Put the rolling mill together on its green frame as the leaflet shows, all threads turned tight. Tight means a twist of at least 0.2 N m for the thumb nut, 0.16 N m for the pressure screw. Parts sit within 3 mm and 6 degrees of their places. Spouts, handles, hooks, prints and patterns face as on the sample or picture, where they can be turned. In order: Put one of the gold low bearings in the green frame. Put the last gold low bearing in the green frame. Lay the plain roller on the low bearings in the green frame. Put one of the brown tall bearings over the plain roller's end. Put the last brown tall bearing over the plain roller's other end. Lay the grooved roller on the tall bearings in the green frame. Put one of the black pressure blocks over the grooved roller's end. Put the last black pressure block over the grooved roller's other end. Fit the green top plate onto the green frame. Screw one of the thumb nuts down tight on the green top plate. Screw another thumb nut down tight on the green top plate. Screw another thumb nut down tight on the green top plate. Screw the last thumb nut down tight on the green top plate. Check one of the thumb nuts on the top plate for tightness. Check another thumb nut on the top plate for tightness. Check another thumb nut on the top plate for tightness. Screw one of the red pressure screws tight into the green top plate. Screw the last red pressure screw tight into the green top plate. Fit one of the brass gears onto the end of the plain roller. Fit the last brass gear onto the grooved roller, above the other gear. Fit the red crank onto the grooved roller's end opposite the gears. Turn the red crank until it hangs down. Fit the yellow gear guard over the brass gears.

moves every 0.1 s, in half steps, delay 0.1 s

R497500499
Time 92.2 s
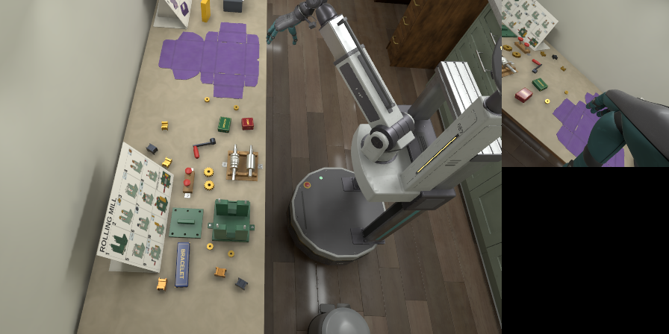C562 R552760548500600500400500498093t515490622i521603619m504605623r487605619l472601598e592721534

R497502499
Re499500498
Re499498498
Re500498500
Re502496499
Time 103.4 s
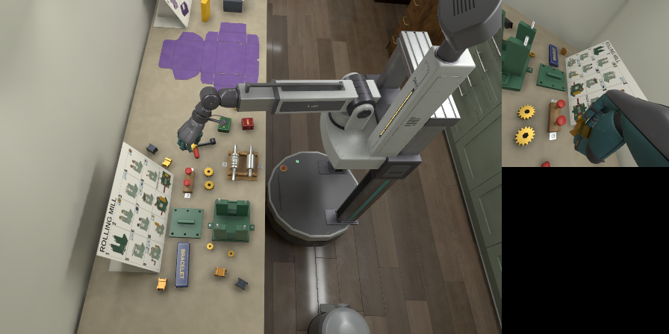C562 R462794431493600507438502422022t516530621i521567623m504567622r487566619l472564608e503747457

R568482412497466499500
R568484412499468498500
R570486412499468498500
R568488412499466498500
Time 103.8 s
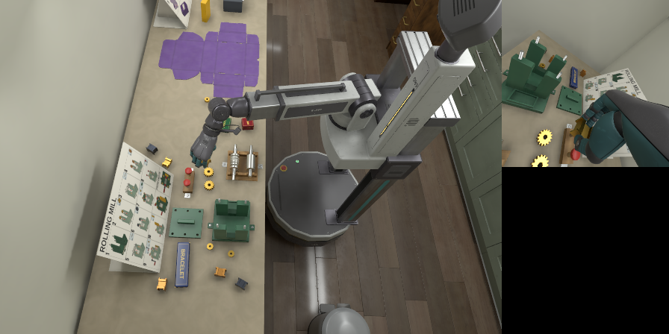C562 R477790412492600505458502409022t515530621i521567623m504567622r488567620l472564608e511743444

R568492412499466498500
R568496412497468499500
R571500414497468499500
R566508417500468500500
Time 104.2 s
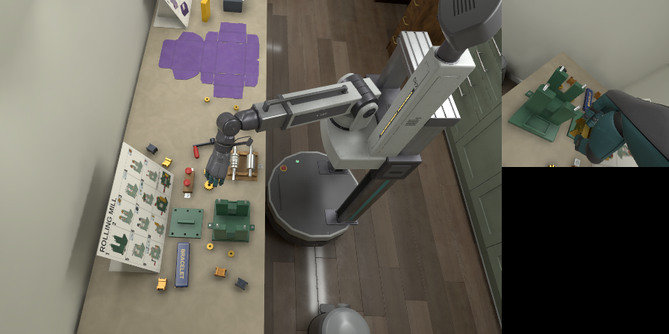C562 R491789393491600503481501402022t515530621i521567623m504567622r488567620l472564608e519742431

R561516423500470500500
R545520443499476498500
R528520463497484499500
R511512484497492499500
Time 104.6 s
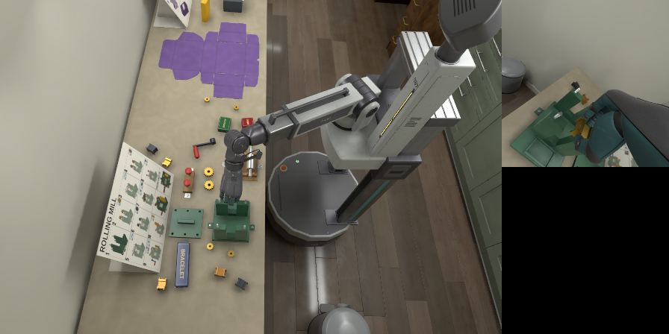C562 R502792378491600502501502400022t515530621i521567623m504567622r488567620l472564608e524744418

hold
hold
hold
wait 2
R495506504497502499500
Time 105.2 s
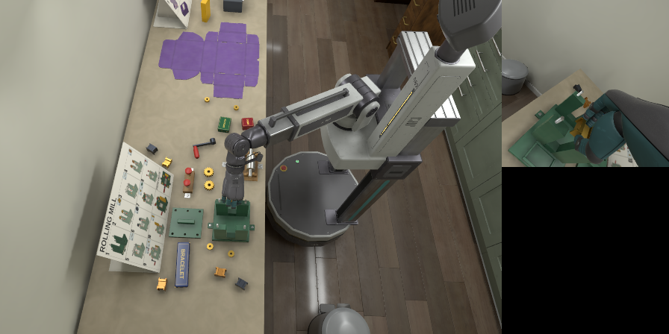C562 R503793377491600501503501400022t515530621i521567623m504567622r488567620l472564608e525746417

R494512506497504497500
R494514506497506497500
R494512506496506499500
hold
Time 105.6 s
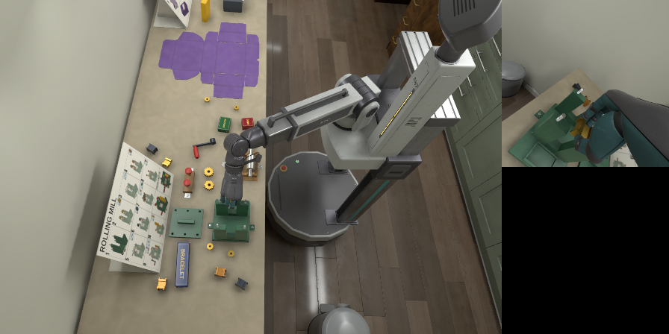C562 R503796377493600499500499400022t515530621i521567623m504567622r488567620l472564608e524748418

R497502503
R499504503
R499508503
R499514503
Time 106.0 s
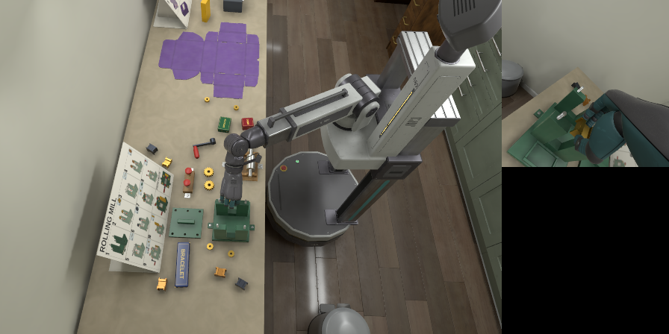C562 R502797378492600498499498400022t515530621i521567623m504567622r488567620l472564608e524749419

R498520501
R498526501
R499534503
R499544503
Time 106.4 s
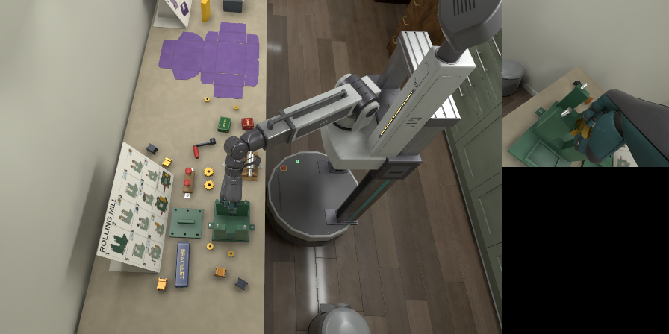C562 R502802378492600498499498400022t516530621i521567623m504567622r488567620l472564608e524753419

R497556503
R496560501t502517494m500495498r500497499
R498556501
R499548503
